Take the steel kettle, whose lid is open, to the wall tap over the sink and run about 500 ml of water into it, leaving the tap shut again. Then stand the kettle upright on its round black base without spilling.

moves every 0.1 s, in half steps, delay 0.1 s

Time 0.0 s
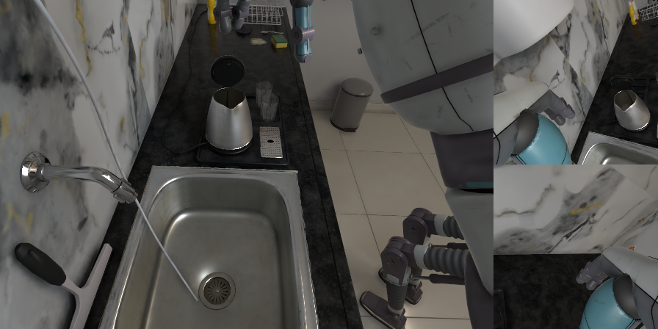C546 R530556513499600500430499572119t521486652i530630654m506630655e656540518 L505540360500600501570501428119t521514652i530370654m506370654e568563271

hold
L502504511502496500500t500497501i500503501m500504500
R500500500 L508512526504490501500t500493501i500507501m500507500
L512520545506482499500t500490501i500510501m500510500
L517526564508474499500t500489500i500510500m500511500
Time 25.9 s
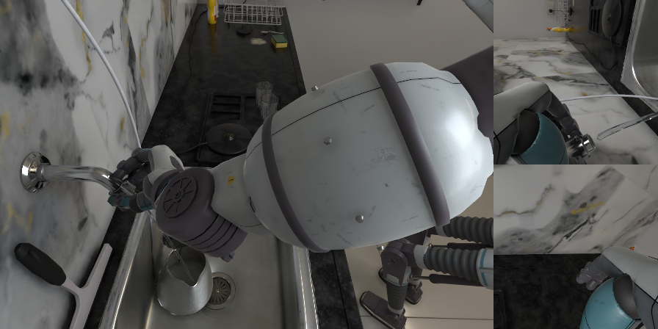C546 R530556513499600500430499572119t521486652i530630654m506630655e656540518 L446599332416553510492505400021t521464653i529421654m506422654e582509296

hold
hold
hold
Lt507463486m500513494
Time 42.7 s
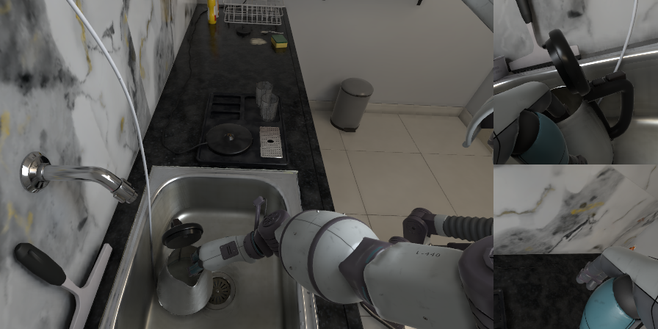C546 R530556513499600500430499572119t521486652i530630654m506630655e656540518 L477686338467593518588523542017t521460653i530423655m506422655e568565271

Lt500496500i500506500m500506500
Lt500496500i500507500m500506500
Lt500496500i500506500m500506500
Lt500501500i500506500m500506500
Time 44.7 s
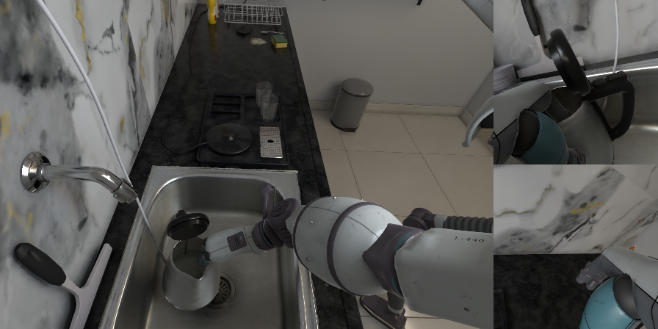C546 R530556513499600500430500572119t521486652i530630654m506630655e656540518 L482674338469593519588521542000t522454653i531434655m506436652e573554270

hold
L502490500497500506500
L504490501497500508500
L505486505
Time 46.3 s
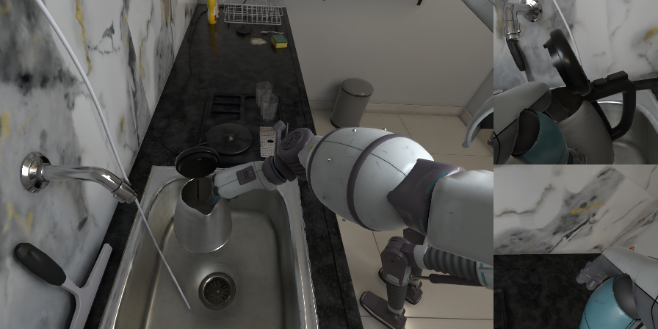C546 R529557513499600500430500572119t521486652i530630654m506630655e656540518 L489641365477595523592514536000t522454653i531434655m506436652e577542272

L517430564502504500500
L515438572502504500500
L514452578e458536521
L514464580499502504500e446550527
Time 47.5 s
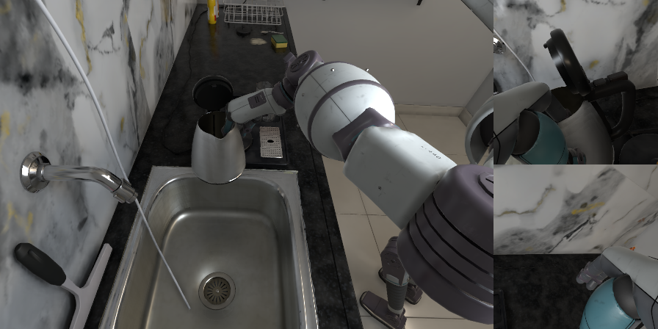C546 R529557512499600500430500572119t521486652i530630654m506630655e656540517 L497624404482595524595510530000t522454653i531434655m506436652e556556287

L520484579501510504500e484426578
L520486583501510504500e478450577
L520486581501510504500
L517488572501508506500
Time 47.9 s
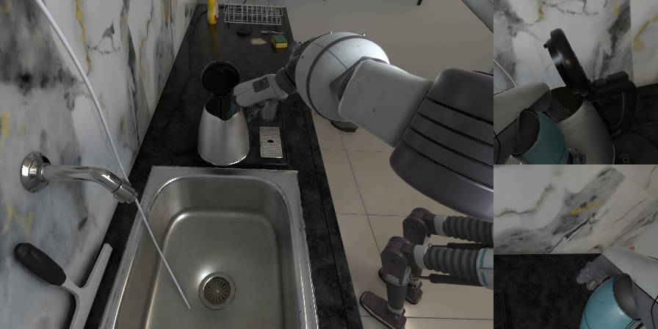C546 R529557513499600500430500572119t521486652i530630654m506630655e656540518 L501622423484595526597509524000t522454653i531434655m506436652e551538308

L513492561501506506500
L509500552
L504508545
L501510539
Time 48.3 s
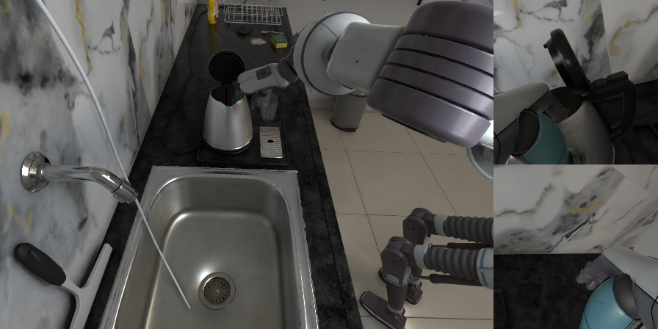C546 R529557513499600500430500572119t521486652i530630654m506630655e656540518 L503624436485595526597510521000t522454653i531434655m506436652e548532322

L501506529
L503498515
hold
hold
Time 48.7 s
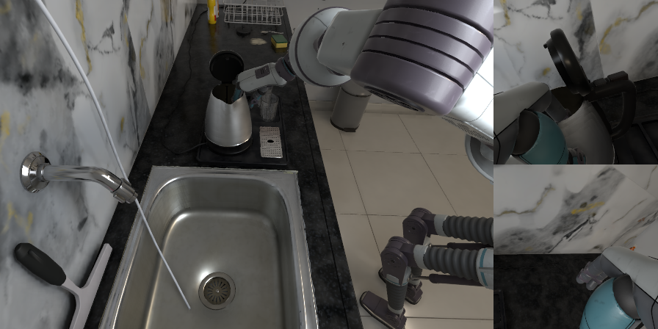C546 R529557513499600500430500572119t521486652i530630654m506630655e656540518 L503626442485595527597510521000t522454653i531434655m506436652e546531327

hold
hold
hold
L503490496
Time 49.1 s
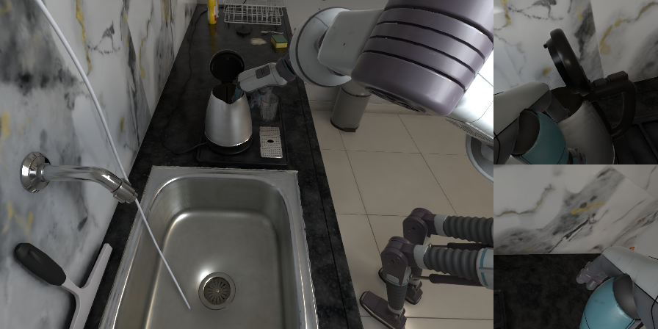C546 R529557513499600500430500572119t521486652i530630654m506630655e656540518 L503626442485595527597510521000t522454653i531434655m506436652e546531327

L503488496
hold
hold
hold
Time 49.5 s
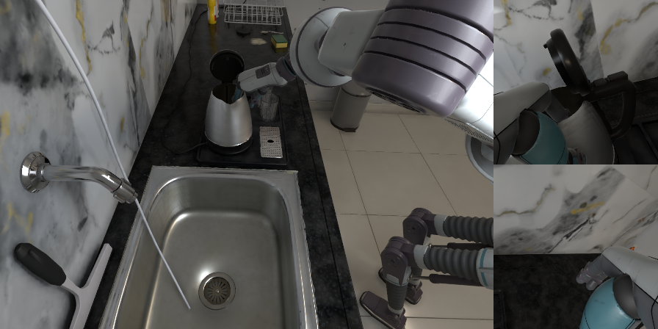C546 R529557513499600500430500572119t521486652i530630654m506630655e656540518 L503626441485595527597510521000t522454653i531434655m506436652e546531327

L502500500
L502508500501500506500
L502512500
L502508500
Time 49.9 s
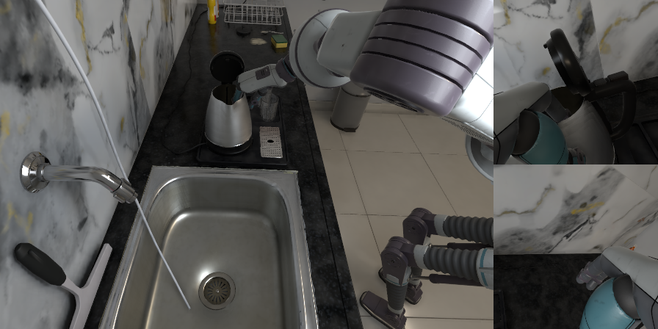C546 R529557513499600500430500572119t521486652i530630654m506630655e656540518 L503628442484595527597510521000t522454653i531434655m506436652e545532328

L502504500
L504502499499500506500
L504502499
L502504498
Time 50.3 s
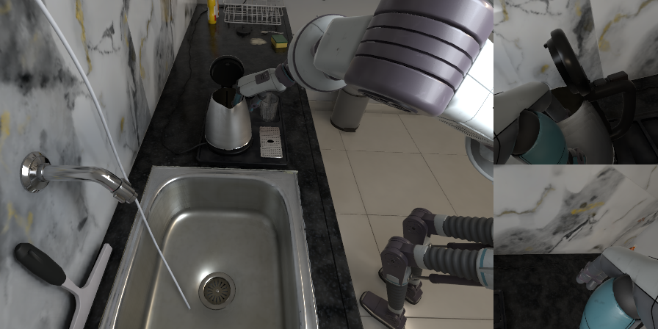C546 R529557513499600500430500572119t521486652i530630654m506630655e656540518 L503631442484595527597511521000t522453653i531434655m506436652e545533329

L500506498
Lm501509495
hold
hold
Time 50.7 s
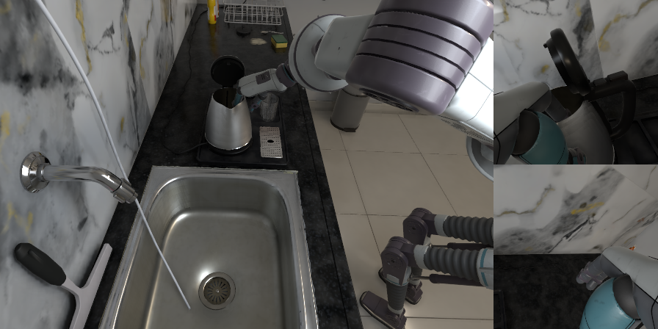C546 R530556513499600500430499572119t521486652i530630654m506630655e656540518 L503631442484595527597511521000t522453653i531434655m506436652e545533329

hold
L500494500
hold
hold
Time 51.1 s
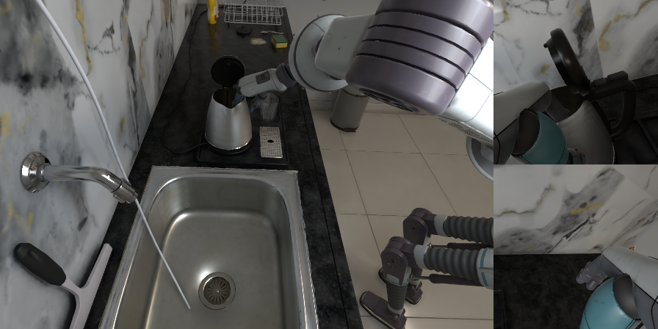C546 R529557513499600500430500572119t521486652i530630654m506630655e656540518 L503630442484595527597510521000t522454653i531434655m507436652e545533329

hold
hold
L502492498
hold
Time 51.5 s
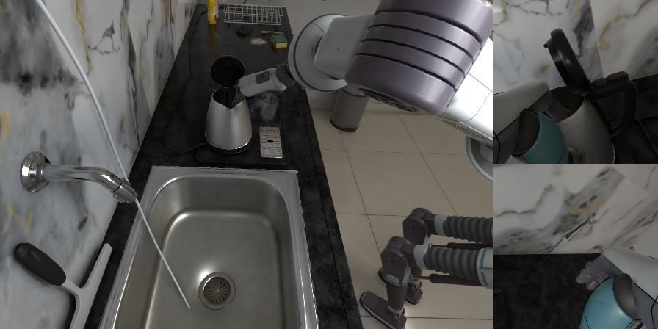C546 R529557513499600500430500572119t521486652i530630654m506630655e656540518 L503631442484595527597510521000t522454653i531434655m507436652e545533329

hold
hold
L502492498
hold
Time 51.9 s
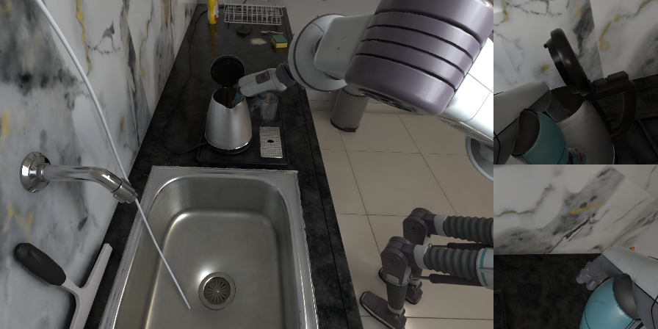C546 R529557513499600500430500572119t521486652i530630654m506630655e656540518 L503630442484595527597510521000t522454653i531434655m507436652e545533329

hold
hold
L502498500500500500500t504467486i498522490m500507496
Lt502484495i499510496m500503498
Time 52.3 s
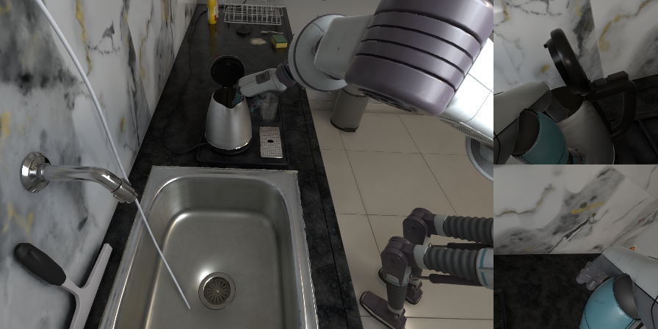C546 R529557513499600500430500572119t521486652i530630654m506630655e656540518 L503630442484595527597510521000t522454653i531434655m507436652e545533329

Lt500501500i501500500m501500500
Li500499500m501500500
Lt500501500m500499500
Li500500499
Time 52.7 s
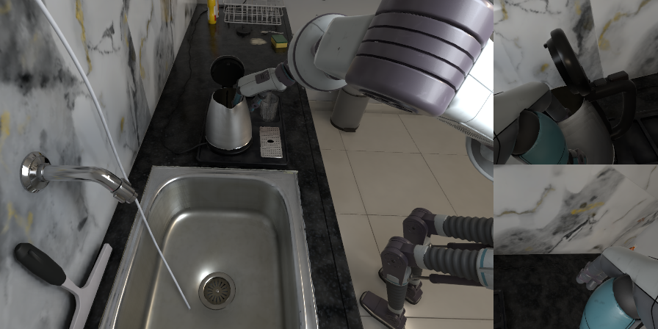C546 R529557513499600500430499572119t521486652i530630654m506630655e656540518 L503630442485595527597509521001t522455653i531432655m507435653e545533329

Lt500501499i500499499m499498499
Lt500505499i500494499m500494499
Lt500510500i499489500m500488501
Li499487500m500487502
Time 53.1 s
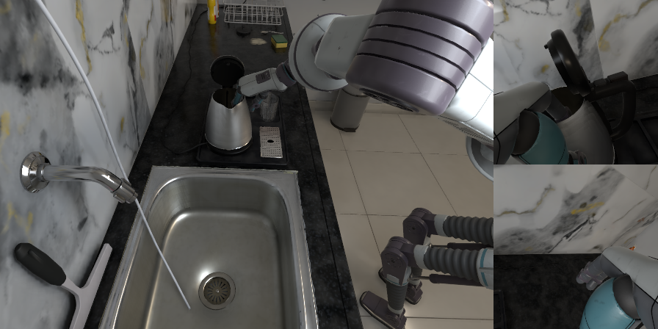C546 R530556513499600500430499572119t521486652i530630654m506630655e656540518 L503630442484595527597510521005t522457653i531430654m506432652e545533329

Lt500505501i499493501m499492502
Li500498500
Lm500499500
L497492495500500502500t500503500i500497500m500496500
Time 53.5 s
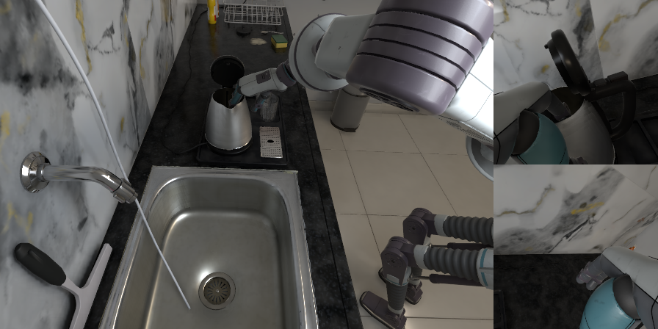C546 R530556513499600500430499572119t521486652i530630654m506630655e656540518 L503630442484595527597511521025t522465653i530419655m506420654e545533329

L494478491499500504500t499506500i500494500m500493500
L492460486499500504500
L493446484499502506500t500503500m500497500
L495438483499502506500
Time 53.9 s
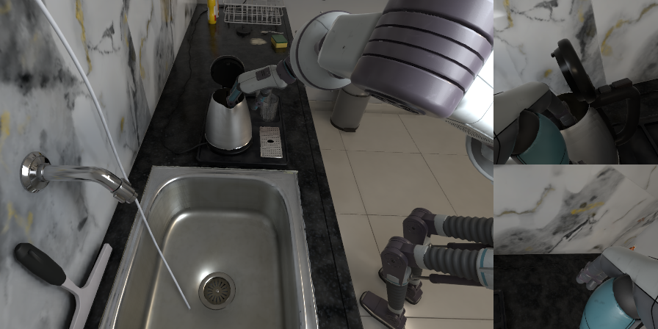C546 R530557513499600500430500572119t521486652i530630654m506630655e656540518 L502626440482595526597513521035t521470653i530414655m506414654e546532326

L497434481497502508500
L507424481497502508500t500503500i500497500m500497500
L522412478497500506500t500500499i499500500m500500501
L535404476499500504500t500503500i500497500m500497500
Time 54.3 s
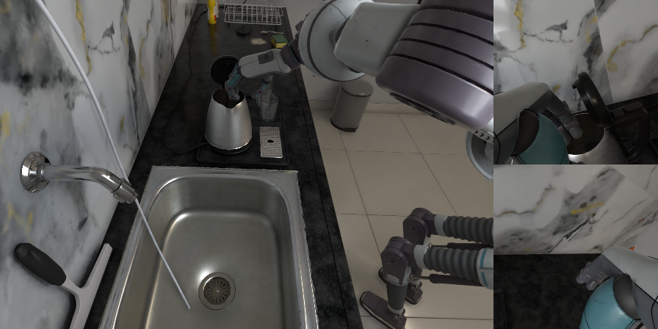C546 R530557513499600500430500572119t521486652i530630654m506630655e656540518 L502611436477594525597518519038t521471653i530413655m506413654e551529318

L545404476t500501500i500499500m500500499
L551408475t500504500i500496500m500496499
L551412477498500500500t500501500i500499500m500499500
L544424482t500504500i500497500m500496501
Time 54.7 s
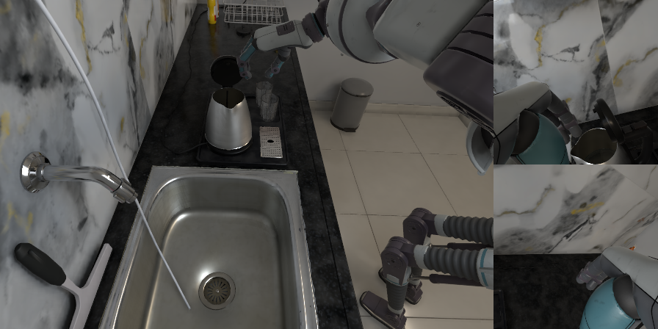C546 R530556513499600500430500572119t521486652i530630654m506630655e656540518 L511590431475593526596520519042t521473653i530410655m506411654e559524308

L533438486t500506500i500494500m500494500
L520462491t500509500i500491500m500491500
Lt500510500i500491500m500491500
L500500500i500494500
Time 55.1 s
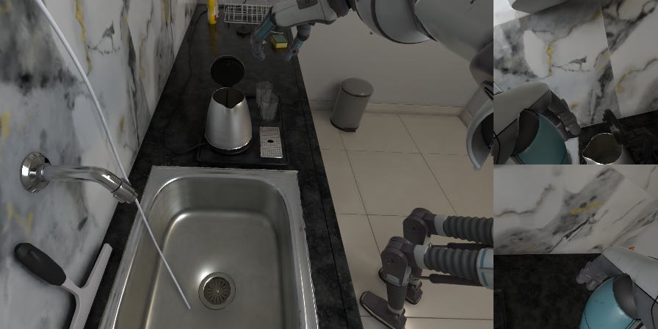C546 R530556513499600500430499572119t521486652i530630654m506630655e656540518 L519577427475594525596520518055t521479653i530404655m506404654e564521304

hold
hold
hold
hold
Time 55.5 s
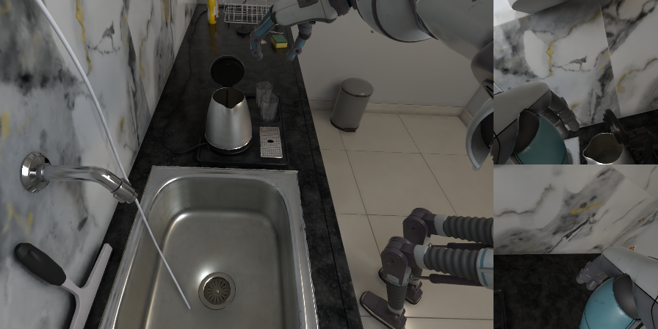C546 R530556513499600500430499572119t521486652i530630654m506630655e656540518 L519577427476594525596520518067t521486653i530398655m506398654e564521304

L500502502
hold
hold
hold
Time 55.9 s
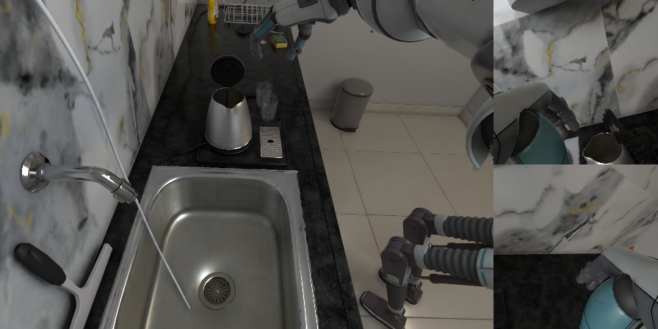C546 R530556513499600500430499572119t521486652i530630654m506630655e656540518 L519577427476594525596520518067t521486653i530398655m506398654e564521304

hold
hold
hold
hold
